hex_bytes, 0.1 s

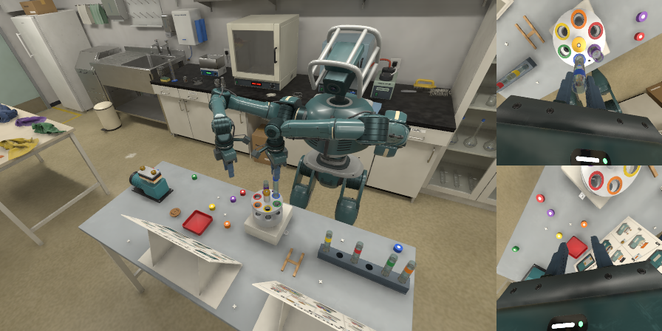R -129 627 756, -1 100 0, 41 0 -91, 42. L 58 643 736, 0 100 -1, -27 1 96, 23. Base. Camera 943, -5 63 78, 100 8 0

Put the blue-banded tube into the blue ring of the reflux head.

8008008008008008009DF7FF80288C800800800E0E800800800
